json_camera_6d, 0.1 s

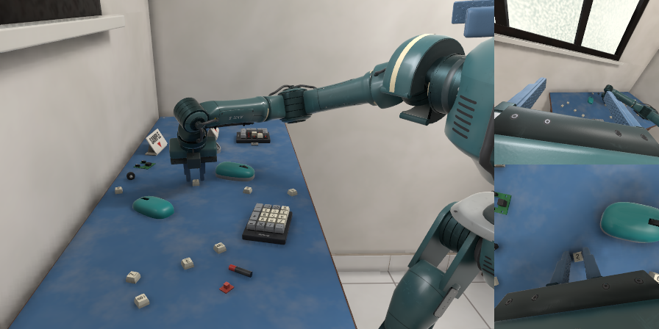R -136 29 1023, -5 67 74, 99 -6 12, 24. L 197 -129 341, -93 -7 36, 36 -39 85, 110. Base. Camera 444, 0 -92 -38
{"right": {"position": [-0.136, 0.029, 1.023], "rotation": [-0.125, -0.742, 0.659, 0.991, -0.060, 0.121], "gripper": 0.024}, "left": {"position": [0.197, -0.129, 0.341], "rotation": [-0.082, -0.918, -0.389, 0.360, -0.391, 0.847], "gripper": 0.110}, "base": [0.000, 0.000, 0.000]}

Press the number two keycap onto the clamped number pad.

{"right": {"position": [-0.136, 0.032, 1.024], "rotation": [-0.127, -0.742, 0.658, 0.990, -0.060, 0.124], "gripper": 0.021}, "left": {"position": [0.197, -0.129, 0.341], "rotation": [-0.082, -0.918, -0.389, 0.360, -0.391, 0.847], "gripper": 0.110}, "base": [0.000, 0.000, 0.000]}
